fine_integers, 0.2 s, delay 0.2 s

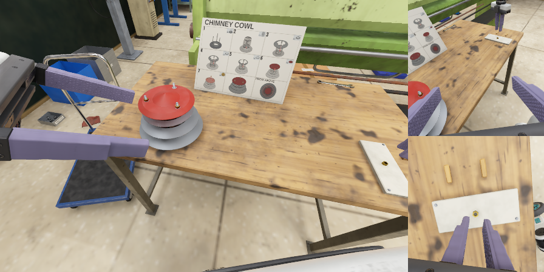R 344 -621 89, 0 0 -100, -80 61 0, 24. L 349 79 298, 21 -83 -52, -95 -29 8, 128. Base. Camera 147 -10 474, 64 -8 -76, -13 -99 0
34357,-62121,8927,-13929,28146,61,2436,34874,7860,29784,18711,-13291,9745,12800,0,0,0

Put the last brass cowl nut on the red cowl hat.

34415,-62114,5592,-14482,27902,10,2436,34878,7858,29779,18711,-13290,9744,12800,0,5,1
